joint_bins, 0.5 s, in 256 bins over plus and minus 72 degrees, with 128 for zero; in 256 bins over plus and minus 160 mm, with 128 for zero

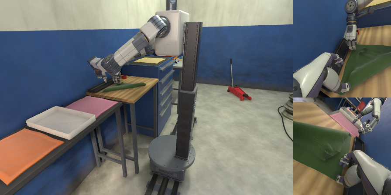R joints 55 16 -70 43 99 -60 -81, 609 -84 859, -1 0 -100, 0 100 0, 30, tips 15 24 124, 24 69 125, 6 69 126, -10 40 66, -21 39 59. L joints 45 35 -55 77 82 -56 -19, 581 130 943, -21 -20 -96, -68 74 0, 61, tips 15 -9 124, 24 -84 125, 7 -85 126, -9 -40 66, -21 -39 59. Torso joints 850. Base. Camera -284 1140 1343, 39 -83 -41, -91 -41 -3

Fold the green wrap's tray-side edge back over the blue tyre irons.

128 127 128 126 128 128 127 56 128 131 128 128 123 128 128 123 128 128 128 128 128 128 128 128 128 128 128 128 128 128 160 128 128 128 128 128 128 128 128 128 128 128 128 128 128 128 128 128 128 128
